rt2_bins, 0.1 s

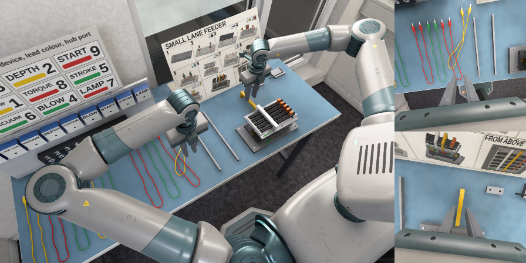R 609 -225 922, -1 0 -100, -1 -100 0, 30. L 450 179 1038, 0 0 -100, 0 -100 0, 22. Base. Camera 96 315 1775, 47 -23 -85, -50 -87 -4

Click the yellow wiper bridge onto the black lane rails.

0 128 128 124 128 128 128 195 128 128 128 128 128 128 211 128 128 128
